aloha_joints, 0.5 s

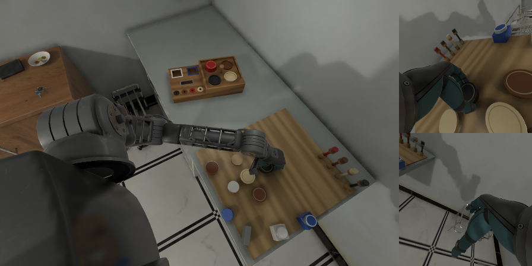R joints -54 54 47 131 58 -57 14, 368 -465 928, 0 0 -100, 100 0 0, 96, tips 15 -12 123, 21 106 124, 4 106 125, -13 107 122. L joints 6 27 -26 109 19 -65 12, 502 160 792, 2 0 -100, -94 35 -1, 54, tips 17 -10 125, 24 -79 126, 6 -79 126, -11 -43 55. Torso joints 358. Base. Head 72 64. Camera 179 59 1501, 14 42 -90, 95 -31 0
[0.113, 0.463, -0.447, 1.906, 0.340, -1.132, 0.210, 0.57, 0.017, -0.010, 0.125, 0.024, -0.079, 0.126, 0.006, -0.079, 0.126, -0.011, -0.043, 0.055, -0.951, 0.948, 0.818, 2.279, 1.017, -1.000, 0.246, 1.00, 0.015, -0.012, 0.123, 0.021, 0.106, 0.124, 0.004, 0.106, 0.125, -0.013, 0.107, 0.122, 0.358, 0.000, 0.000, 0.000, 1.255, 1.117]

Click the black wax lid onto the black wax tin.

[0.111, 0.463, -0.448, 1.905, 0.339, -1.130, 0.210, 0.68, 0.015, -0.006, 0.125, 0.024, -0.087, 0.126, 0.007, -0.087, 0.126, -0.010, -0.041, 0.064, -0.951, 0.948, 0.818, 2.279, 1.017, -1.000, 0.246, 1.00, 0.015, -0.012, 0.123, 0.021, 0.106, 0.124, 0.004, 0.106, 0.125, -0.013, 0.107, 0.122, 0.358, 0.000, 0.000, 0.000, 1.253, 1.117]
